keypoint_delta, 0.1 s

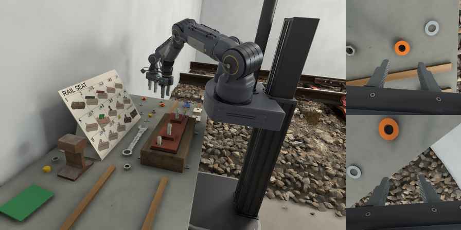R -114 456 1421, -1 100 1, -69 -1 72, 52. L -17 432 1251, 0 100 0, 49 0 87, 52. Base. Camera 514, 3 42 91, 100 -8 0

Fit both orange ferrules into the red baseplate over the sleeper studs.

R500499499501500500501500500 L501499499499501501499501501 B503500482
